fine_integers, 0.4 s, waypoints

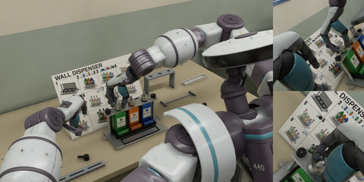R 610 201 964, 0 0 -100, 90 44 0, 21, tips 16 37 152, 35 79 154, 9 77 153. L 511 392 1012, 40 -30 -87, -69 53 -50, 27, tips 22 -25 153, 22 -91 155, 8 -54 92. Base. Camera -383 575 1671, 77 -36 -52, -43 -90 -2
61031,20134,96379,-16548,-26659,-15,2134,1584,3653,15208,3496,7921,15418,906,7733,15346,51080,39159,101229,-12476,25387,-6685,2651,2184,-2536,15349,2196,-9071,15475,836,-5383,9237,0,0,0

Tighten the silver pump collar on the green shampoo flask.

60855,20121,96437,-19111,-24947,16,681,2869,6961,14004,3112,6086,14760,775,6290,14695,51045,39169,101232,-12474,25381,-6700,2632,2222,-2527,15349,2186,-9037,15469,834,-5393,9247,11,-2,-1
